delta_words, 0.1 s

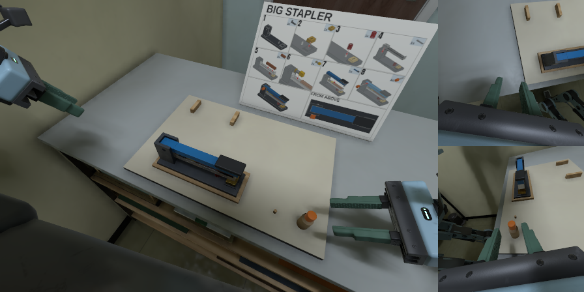R 214 342 113, -84 50 22, 26 0 97, 40. L -309 258 316, 33 89 31, 68 0 -73, 33. Base. Head 16 51. Camera 1232, 0 78 62, 100 0 0

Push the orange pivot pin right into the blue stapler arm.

R left 16 down 10 away 4 tipaway 0 L right 0 B500500500
